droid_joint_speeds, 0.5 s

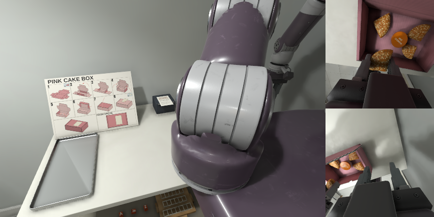R joints 21 18 45 86 0 32 -10, 414 -323 1067, 0 1 -100, -19 -98 0, 50. L joints -39 55 1 108 0 16 39, 361 -58 981, -1 0 -100, -2 -100 0, 44. Torso joints 884. Base. Camera -102 312 1418, 82 -22 -53, -26 -97 -1

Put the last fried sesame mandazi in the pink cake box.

[0.00, 0.00, 0.00, 0.00, 0.00, 0.00, 0.00, 0.47, 0.00, 0.30, 0.09, -0.20, -0.03, -0.21, 0.01, 0.53, 0.000, 0.000, 0.000, 0.000]
